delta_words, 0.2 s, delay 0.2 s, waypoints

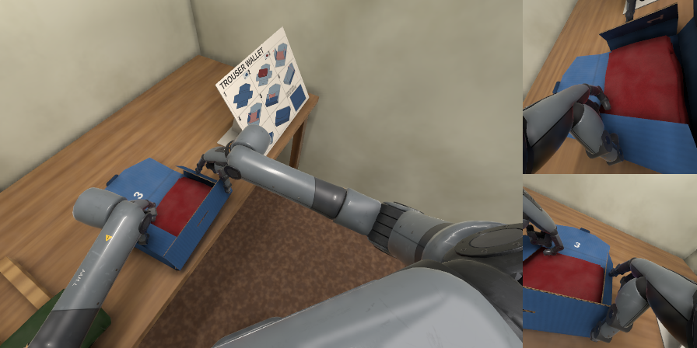R -144 615 430, -17 97 -16, -76 -2 66, 68, tips 16 -10 122, 29 105 124, 6 44 75, -13 40 66. L -318 659 287, 6 96 -28, 22 -28 -93, 29, tips 18 -15 108, 27 -77 109, 6 -44 75, -13 -41 67. Base. Camera 689, 0 81 59, 100 0 0

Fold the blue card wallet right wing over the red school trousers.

R left 19 down 5 near 3 tipnear 4 ccw 10 tipright 4 close 3t502502500i500500500m500500500r500500500 L down 6 near 1 tipnear 1 open 3t500500500i501494502m500500499r500500500 B500500500
